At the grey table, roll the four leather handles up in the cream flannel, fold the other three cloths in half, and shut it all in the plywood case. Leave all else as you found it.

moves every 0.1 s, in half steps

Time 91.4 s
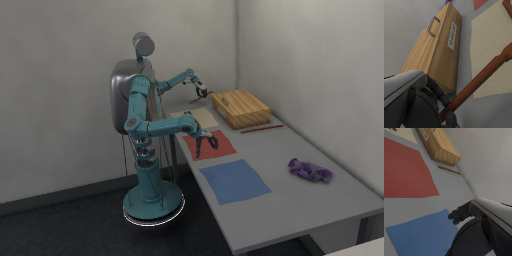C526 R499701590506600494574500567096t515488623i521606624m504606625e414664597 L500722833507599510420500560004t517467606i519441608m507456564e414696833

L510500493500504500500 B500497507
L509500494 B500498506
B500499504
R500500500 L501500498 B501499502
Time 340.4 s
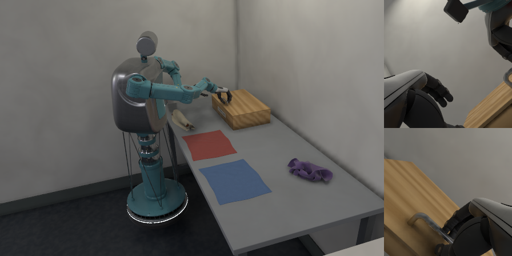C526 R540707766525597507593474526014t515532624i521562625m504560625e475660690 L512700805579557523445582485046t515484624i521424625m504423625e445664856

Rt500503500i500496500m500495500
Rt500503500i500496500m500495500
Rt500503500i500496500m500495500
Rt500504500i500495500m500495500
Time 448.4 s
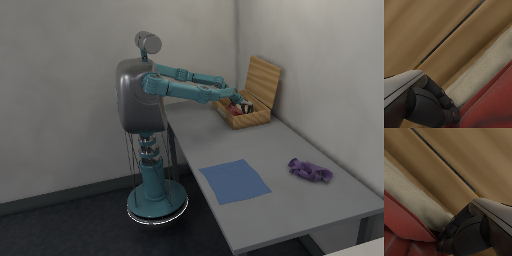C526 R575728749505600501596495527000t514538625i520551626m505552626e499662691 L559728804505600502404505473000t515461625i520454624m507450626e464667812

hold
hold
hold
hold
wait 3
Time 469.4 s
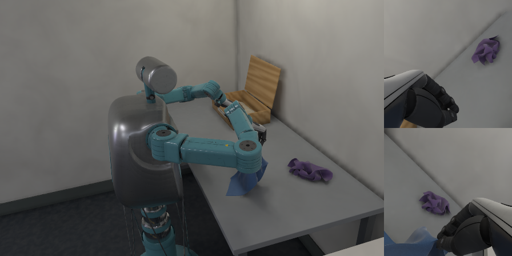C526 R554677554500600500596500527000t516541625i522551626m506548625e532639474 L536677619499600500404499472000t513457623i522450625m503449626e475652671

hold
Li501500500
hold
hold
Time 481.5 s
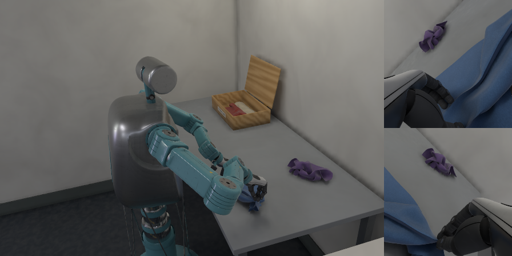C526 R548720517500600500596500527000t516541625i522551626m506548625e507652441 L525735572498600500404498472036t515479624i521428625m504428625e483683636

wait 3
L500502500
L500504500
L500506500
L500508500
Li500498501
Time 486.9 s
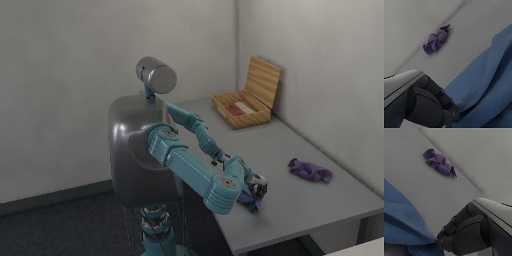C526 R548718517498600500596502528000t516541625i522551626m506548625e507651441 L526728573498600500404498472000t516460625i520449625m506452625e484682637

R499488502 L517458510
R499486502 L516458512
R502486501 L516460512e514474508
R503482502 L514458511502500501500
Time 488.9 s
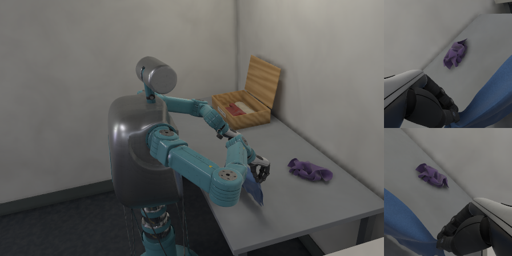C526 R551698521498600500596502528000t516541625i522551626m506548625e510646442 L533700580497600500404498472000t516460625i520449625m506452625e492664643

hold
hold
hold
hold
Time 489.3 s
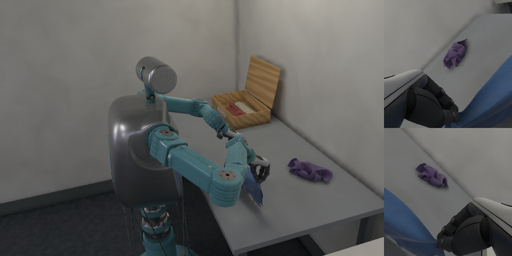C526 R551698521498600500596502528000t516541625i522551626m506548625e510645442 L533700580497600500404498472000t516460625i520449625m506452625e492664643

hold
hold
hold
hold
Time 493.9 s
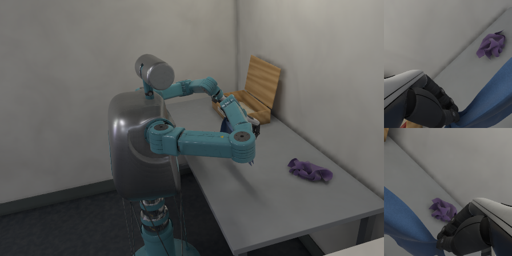C526 R549676572498600500596502528000t516541625i522551626m506548625e529638490 L532676631498600500404498472000t516460625i520449625m506452625e474648683

B502550501
B502556500
B502560500
B502564500
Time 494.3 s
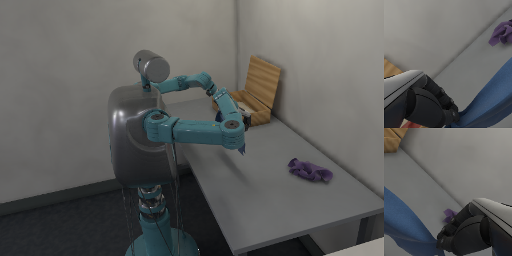C526 R543676597498600500596502528000t516541625i522551626m506548625e523638514 L526676657498600500404498472000t516460625i520449625m506452625e468648707

B502566500
B502567501
B502567501
B502567500
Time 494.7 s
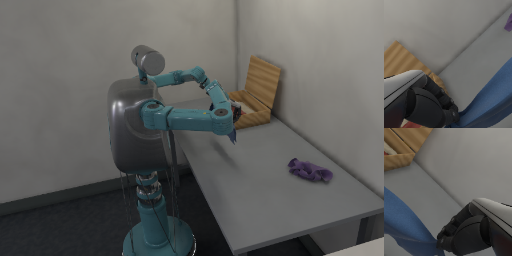C526 R535676627498600500596502528000t516541625i522551626m506548625e516638543 L518676686498600500404498472000t516460625i520449625m506452625e460648737

B502565500
B502561501
B502557501
B502552500
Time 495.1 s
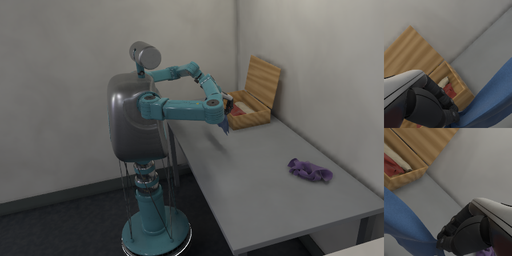C526 R529676653498600500596502528000t516541625i522551626m506548625e509638570 L511676713498600500404498472000t516460625i520449625m506452625e453648764

B501546500
B501539500
B501531500
B501523500
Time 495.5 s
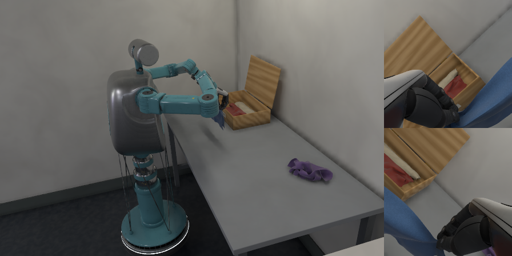C526 R525676669498600500596502528000t516541625i522551626m506548625e505638588 L507676729498600499404498472000t516460625i520449625m506452625e449648781

B500515500
B500507500
B501506500
B504515500
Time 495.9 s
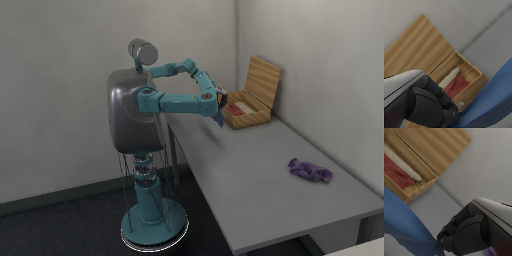C526 R524676672498600500596502528000t516541625i522551626m506548625e504638592 L506676732498600500404498472000t516460625i520449625m506452625e447648786

R500500503 B507528501
B509539501
L498502506498500499500 B511549501
B513555500
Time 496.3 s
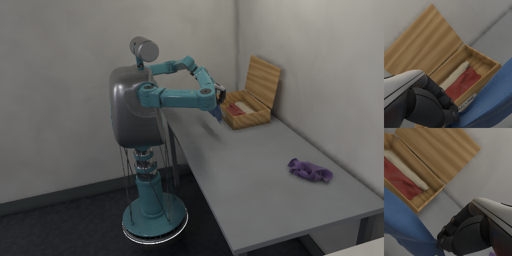C526 R523676692498600500596502529000t516541625i522551626m506548625e503638609 L505676752499600500404499471000t516460625i520449625m506452625e446648803

B514559500
B515560501
B514558501
B513553501
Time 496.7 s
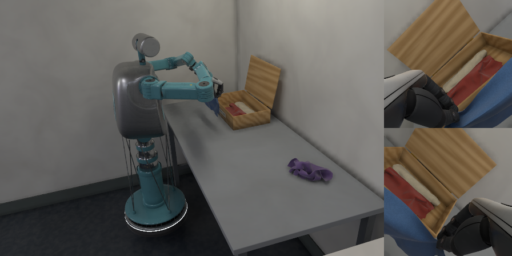C526 R522676720498600500596502529000t516541625i522551626m506548625e502638637 L504676780499600499404499471000t516460625i520449625m506452625e445648830

B511546501
B509538500
B506527500
B503514500
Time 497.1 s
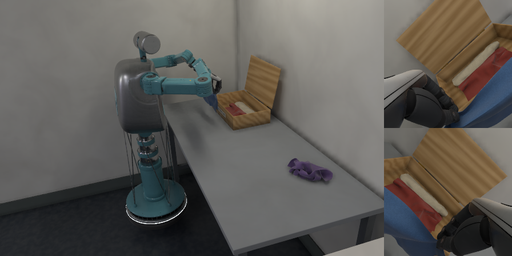C526 R521676736498600499596502529000t516541625i522551626m506548625e501638655 L503676796499600499404498471000t516460625i520449625m506452625e443648848

R499500494500500500500 L501498496
hold
hold
R500500503
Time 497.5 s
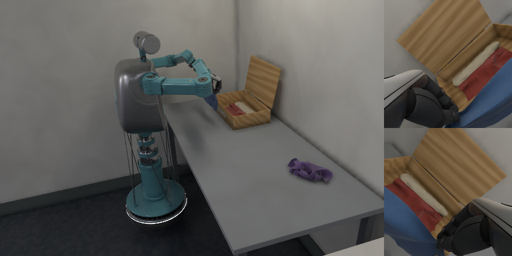C526 R521676735498600500596502529000t516541625i522551626m506548625e501638656 L503676795499600499404499471000t516460625i520449625m506452625e443648849

hold
hold
hold
hold
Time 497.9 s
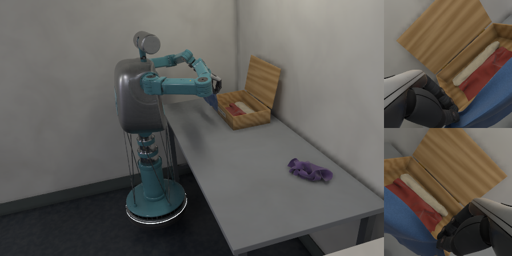C526 R521676736498600500596502529000t516541625i522551626m506548625e501638656 L503676795499600499404499471000t516460625i520449625m506452625e443648849

hold
hold
hold
hold
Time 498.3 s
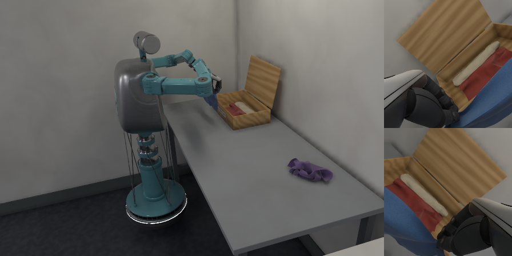C526 R521676736498600500596502529000t516541625i522551626m506548625e501638656 L503676795499600499404499471000t516460625i520449625m506452625e443648849

hold
hold
hold
hold
hold
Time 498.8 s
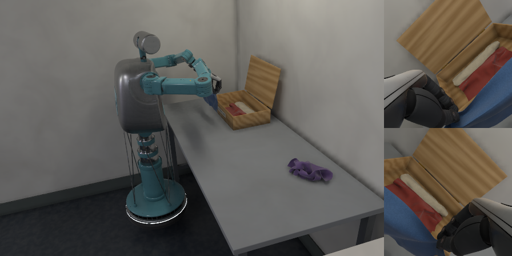C526 R521676736498600500596502529000t516541625i522551626m506548625e501638656 L503676795499600499404499471000t516460625i520449625m506452625e443648849

R512500504 L512500504
R527498508501500498500 L527498508
R539498512 L542498511501500498500
R548498513500500497500 L548498513
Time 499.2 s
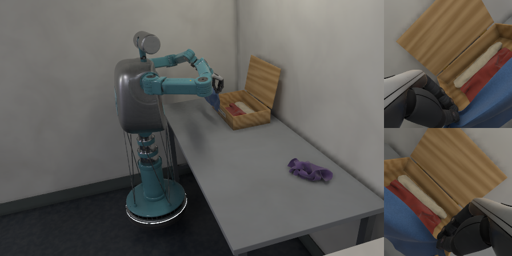C526 R525676737498600500596502529000t516541625i522551626m506548625e501638657 L508676797499600500404499471000t516460625i520449625m506452625e445648848

R551496516500502497500 L551498516501502496500
R551496516501502496500 L551498516
R551498516 L551498516
R550502513502500497500 L552500514501500498500
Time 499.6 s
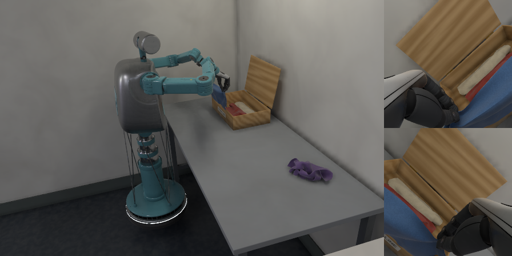C526 R536675741500600500596500528000t516541625i522551626m506548625e503639661 L519675800500600500404500472000t516460625i520449625m506452625e447647846

R550508513 L551506516
R548516513e504502521 L548516513
R540526513500500497500 L542526511500500497500
R533534510 L534536511
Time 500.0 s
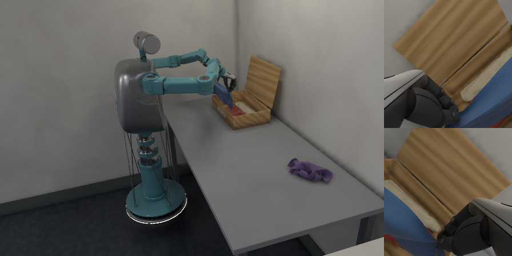C526 R546679743501600500596499528000t516541625i522551626m506548625e503640665 L529678803501600500404501472000t516460625i520449625m506452625e451648842

R521544506 L520544507e500514497
R509552502501500498500 L508550503502500497500
R500554500 L500554500
R497554500 L498554499
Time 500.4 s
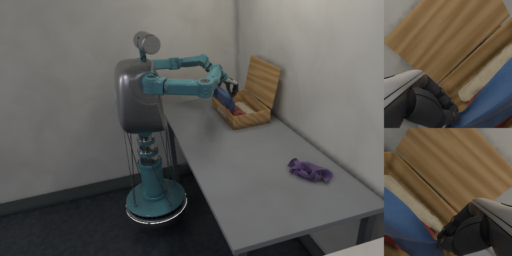C526 R549689744502600501596498528000t516541625i522551626m506548625e503645666 L532689804502600501404503472000t516460625i520449625m506452625e450652842

R498554499501500498500 L498554499
R500554500 L499554502500500497500
R507552500e496520505 L506552502
R515550504500500497500e497516510 L515550504
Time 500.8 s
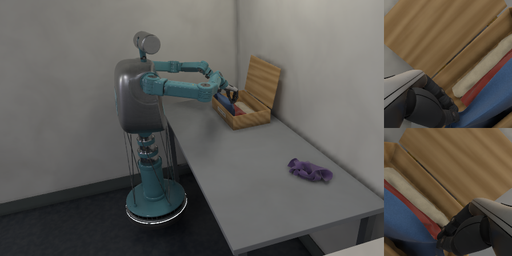C526 R549700744503600501596497528000t516541625i522551626m506548625e502651666 L532700804504600501404504472000t516460625i520449625m506452625e448658841

R524544508 L525546506
R530544510 L531542508
R536538509 L534540511501500498500
R537538510501500498500 L536538512
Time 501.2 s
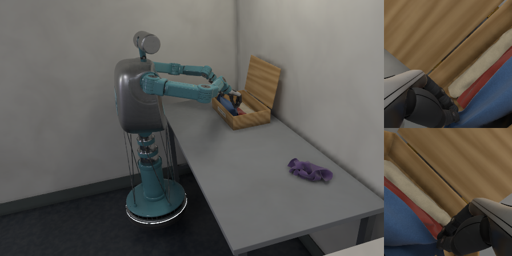C526 R556710746503600501596497528000t516541625i522551626m506548625e502654671 L538710806504600501404504472000t516460625i520449625m506452625e450662837

R537536510 L537536510
R537536510 L537536510500500497500
R537536510500500497500 L537538510
R537538510 L537538510
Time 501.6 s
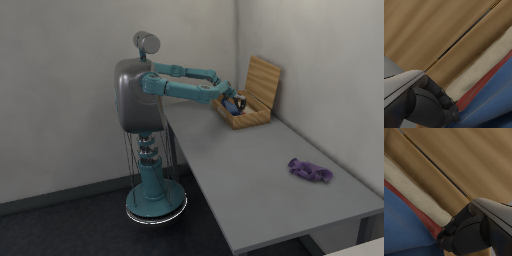C526 R564717748504600501596496528000t516541625i522551626m506548625e501658678 L546717808504600501404504472000t516460625i520449625m506452625e454664831

R537538510 L537536510501500498500
R536536509501500498500 L534534511
R528528509 L528528509
R518518506 L518518506
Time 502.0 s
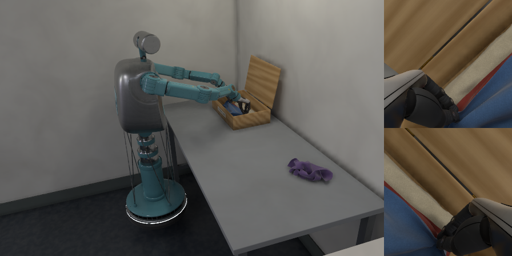C526 R571725750505600501596495528000t516541625i522551626m506548625e499661688 L554725810504600501404505472000t516460625i520449625m506452625e458665822

R509508502 L508508503
hold
R500500500
L500500500
hold
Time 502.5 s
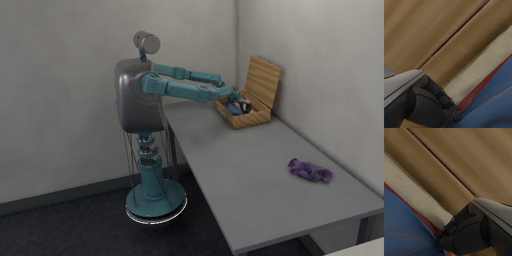C526 R572726751505600501596495528000t516541625i522551626m506548625e499661690 L555726810505600502404505472000t516460625i520449625m506452625e459665820

hold
hold
L502500497
hold
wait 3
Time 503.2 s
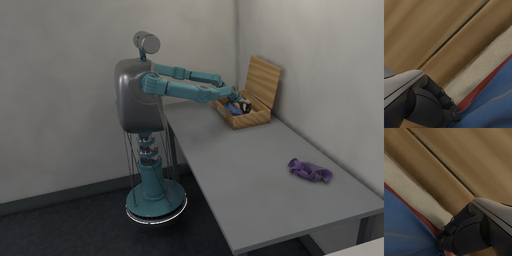C526 R572726751505600501596495528000t516541625i522551626m506548625e499661690 L555726810505600502404505472000t516460625i520449625m506452625e459665820

R506504502501500498500 L506504502501500498500
R510508503502500497500 L510508503501500496500
hold
hold
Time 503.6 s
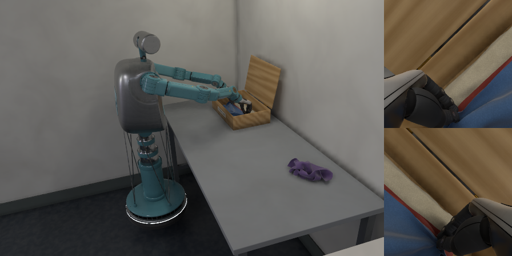C526 R573727751506600502596493528000t516541625i522551626m506548625e498662691 L556727810507600502404507472000t516460625i520449625m506452625e460666818

hold
hold
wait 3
R503500500
hold
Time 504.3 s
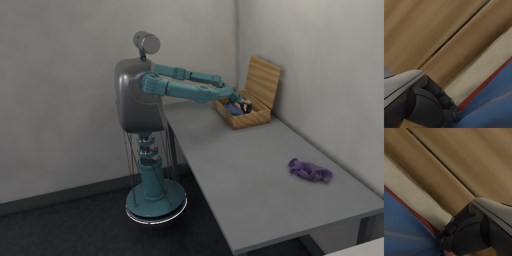C526 R574727751507600502596493528000t516541625i522551626m506548625e498662691 L556727810507600502404507472000t516460625i520449625m506452625e459666818

hold
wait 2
Rt502524489i498485493m498496497 Lt502477489i499513493m498506496
Rt500506496i499501499m498506499 Lt501494496i500498499m499495499
Rt499491499i499514501m498515500 Lt500508499i501489500m499486500
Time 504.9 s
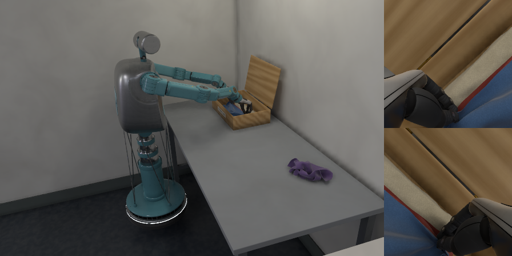C526 R574727751507600502596493528000t516541625i522552626m504549624e498662692 L556727810507600502404507472000t515459624i519448625m505451625e459666818

Rt499487500i499514500m500516501 Lt500513500i502487500m500485500
Rt500485501i499513499 Lt499515502m499487501
Rt500492501i500505499m500505501 Lt500508501m499494500
Rt500498500i500501499 Lt500502500i500499500
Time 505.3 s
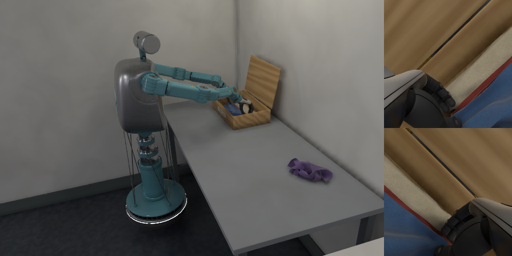C526 R574727751507600502596493528022t515528624i521566625m504565625e498662692 L556727810507600502404507472021t515471624i521435625m504435625e459666818

Ri500499500
hold
hold
Ri500499500
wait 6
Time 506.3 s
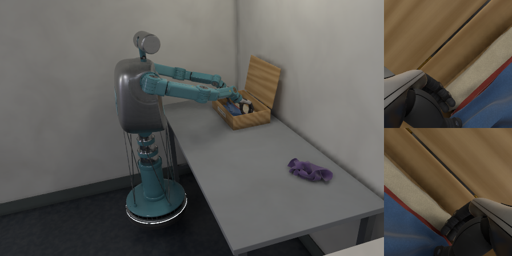C526 R574727751507600502596493528021t515529624i521565625m504565625e498662692 L556727810507600502404507472021t515471624i521436625m504435625e459666818

R503484502500500497500 L504484501501500498500
R506464502502500494500 L506466502501500496500
R500446500501500496500 L502448501e497478530
R488440496e515468466 L490440497e494474538
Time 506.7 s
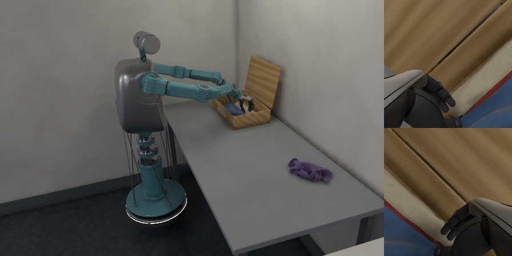C526 R574719751509600503596490528021t515529624i521565625m504565625e500660688 L557719811509600503404509472021t515471624i521436625m504435625e459663821

R476440492498500503500e514464458 L475440494500500503500e488478543
R461446488499500504500 L460446490499500504500e481484546
R451454486498500506500 L452454487498500506500e478488546
R449458484 L449458484e479488542
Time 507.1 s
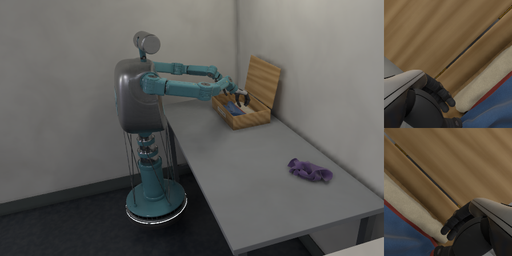C526 R565708749507600502596493528021t515529624i521565625m504565625e502653678 L548708808507600502404507472021t515471624i521436625m504435625e456659831

R444468485499500504500 L443468482499500504500
R439474484499500504500 L438474483498500506500
R436484482498500506500 L436484482
R434490481498500506500 L434490481499500504500
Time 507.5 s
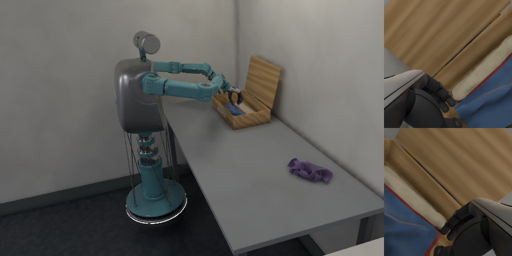C526 R552703745505600501596495528021t515529624i521565625m504565625e502651669 L535703804505600501404505472021t515471624i521436625m504435625e450659839

R434494481498500506500 L434494481498500506500
R433496482e495494466 L434494481
R433496482499500504500 L434496481499500504500
R436494482499500504500 L436498482499500504500e480496520
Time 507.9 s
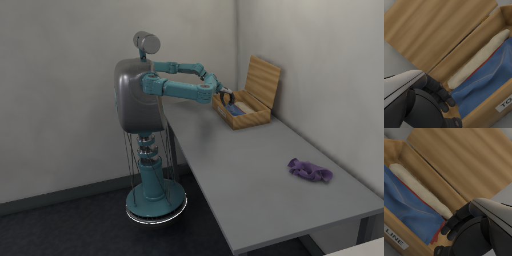C526 R538701741502600501596498528021t515529624i521565625m504565625e501651662 L521701800502600501404502472021t515471624i521436625m504435625e444660844

R451498486499500504500 L451498486499500504500
R467498490499500504500 L468498489499500504500
R484500495 L484500495
hold
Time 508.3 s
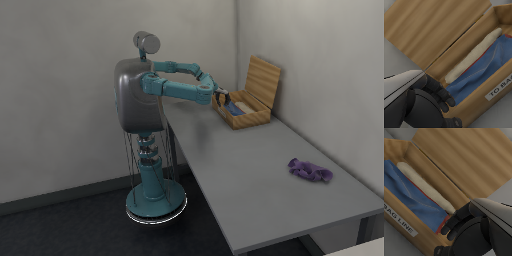C526 R532701739500600500596499528021t515529624i521565625m504565625e500651658 L515701799500600500404500472021t515471624i521436625m504435625e442659847

L500500500
hold
hold
B500497500
B499491499
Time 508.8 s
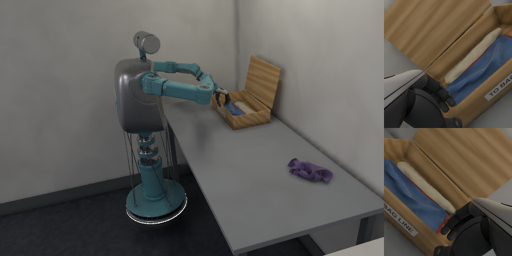C526 R532701738500600500596500528021t515529624i521565625m504565625e501651658 L515701798500600500404500472021t515471624i521436625m504435625e442659846

B498482499
B497473498
B495464497
B494456497
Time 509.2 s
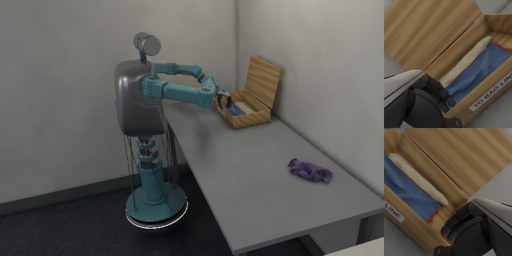C526 R534701724500600500596500527021t515529624i521565625m504565625e502651646 L518701784500600500404500473021t515471624i521436625m504435625e445659835

B494449497
B494444496
B493440495
B492436495
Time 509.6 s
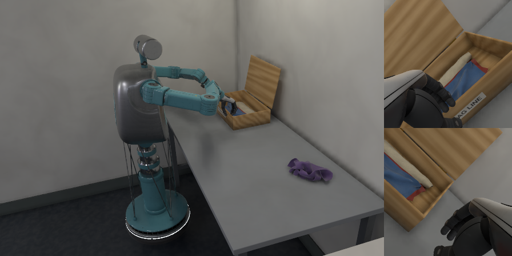C526 R539701697500600500597500526021t515529624i521565625m504565625e505651620 L523701756500600500403500474021t515471624i521436625m504435625e450659810

B492434495
B492434495
B492435496
B493437496
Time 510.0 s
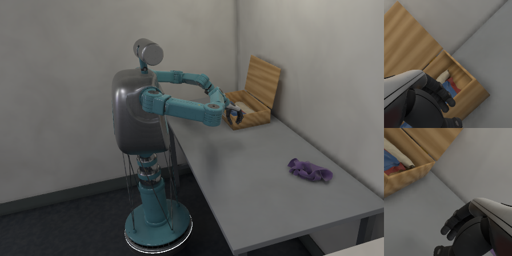C526 R543701665500600500597500524021t515529624i521565625m504565625e508651589 L528701725500600500403500475021t515471624i521436625m504435625e456659779

B493441496
B493446496
B494451496
B495458496
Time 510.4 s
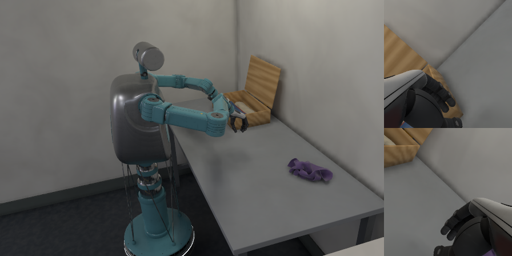C526 R546701639500600500597500523021t515529624i521565625m504565625e511651563 L532701699500600500403500476021t515471624i521436625m504435625e461659754

B496466497
B497475498
B498484499
B500493500
